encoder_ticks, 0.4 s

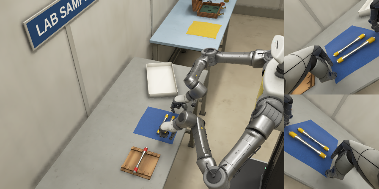R joints 75 23 -67 102 -140 95 -94, 559 78 35, 1 0 -100, 100 0 1, 27, tips 14 21 134, 16 81 135, 7 47 80, -11 43 71. L joints 27 64 -39 134 33 -80 65, 559 291 34, 1 0 -100, -100 0 -1, 11, tips 15 -31 134, 16 -71 135, 7 -47 80, -11 -43 71. Torso joints 691. Base. Camera 211 1315 1305, 33 -68 -66, -92 -39 -5
2900,2314,1281,3203,460,3125,984,27,14,21,134,16,81,135,7,47,80,-11,43,71,2358,2777,1600,3571,2422,1135,2790,11,15,-31,134,16,-71,135,7,-47,80,-11,-43,71,691,0,0,2048

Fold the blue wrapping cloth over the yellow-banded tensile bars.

2898,2313,1278,3203,455,3122,985,27,13,21,134,17,81,135,7,47,81,-11,43,72,2357,2775,1598,3569,2419,1136,2789,12,15,-31,134,16,-71,135,7,-47,80,-11,-44,70,691,0,0,2048
